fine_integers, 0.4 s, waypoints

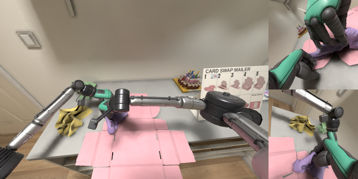R 414 91 73, 1 0 -100, 71 71 0, 0, tips 14 44 122, 22 51 126, 4 47 125, -12 47 121, -28 85 110. L 538 101 24, 2 -16 -99, -19 97 -16, 24, tips 14 -20 127, 21 -59 126, 4 -59 126, -13 -57 122, -28 -59 109. Base. Head -6 33. Camera 151 -9 488, 75 -9 -66, -10 -99 1
41436,9114,7286,11968,28921,-7,0,1446,4410,12224,2232,5056,12578,354,4715,12530,-1243,4735,12126,-2753,8453,10977,53794,10105,2361,-3027,31111,-2564,2380,1350,-2011,12677,2117,-5927,12568,401,-5855,12601,-1289,-5719,12204,-2777,-5930,10876,0,0,0,-1017,5790

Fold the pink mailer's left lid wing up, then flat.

41439,9100,7306,12018,28921,-7,0,2096,7822,10109,1792,2482,11231,524,3511,11784,-1240,4808,12112,-2748,8511,10974,54936,10482,6790,-3447,31024,-2535,571,1465,-3581,12473,2118,-5772,12571,400,-5732,12512,-1288,-5724,12201,-2840,-5972,10876,9,11,1,-993,5791
